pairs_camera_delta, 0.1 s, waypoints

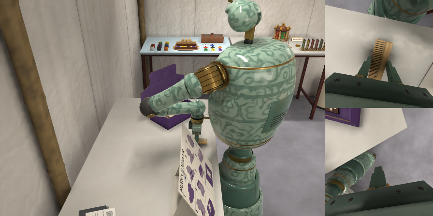R 385 -122 1738, 2 86 51, 36 -48 80, 0. L 191 176 1543, 4 86 51, -14 51 -85, 41. Base. Camera 982, -3 -86 -51

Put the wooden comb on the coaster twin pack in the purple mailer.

R: position x=+0 y=+0 z=+0 rotation rx=+0.0 ry=+0.3 rz=-0.1 | L: position x=-1 y=-28 z=-18 rotation rx=-0.3 ry=+0.1 rz=-0.1 grip=-4 | base forward=+0 left=+0 turn_left=+0.0
